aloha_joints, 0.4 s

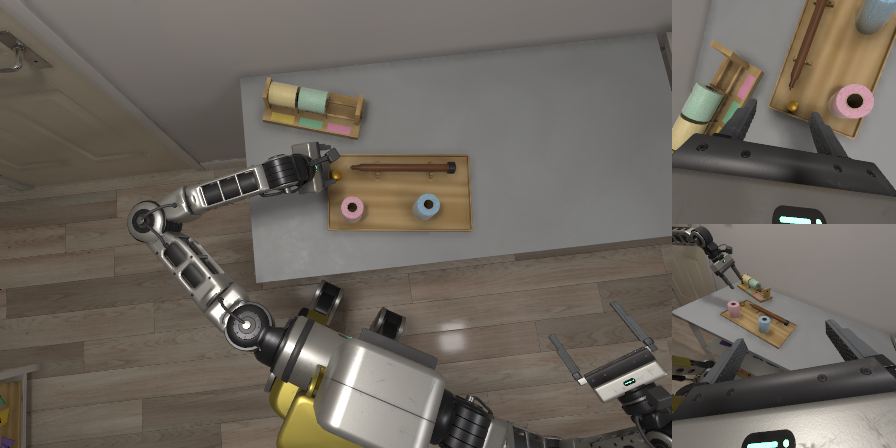R joints -5 59 62 119 -56 87 -45, 317 -348 1140, 61 74 -29, 78 -49 39, 110. L joints 80 72 -71 123 -101 69 -10, 455 243 951, 49 -25 -84, -80 -52 -31, 73. Torso joints 338. Base. Camera 187 94 1905, 15 7 -99, 41 -91 -1
[1.390, 1.265, -1.240, 2.150, -1.765, 1.202, -0.173, 0.66, -0.089, 1.028, 1.088, 2.078, -0.983, 1.522, -0.791, 1.00, 0.338, 0.000, 0.000, 0.000]

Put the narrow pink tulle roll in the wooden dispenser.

[1.141, 1.528, -1.292, 2.366, -1.615, 0.593, -0.192, 0.66, -0.089, 1.028, 1.088, 2.078, -0.984, 1.521, -0.791, 1.00, 0.338, 0.000, 0.000, 0.000]
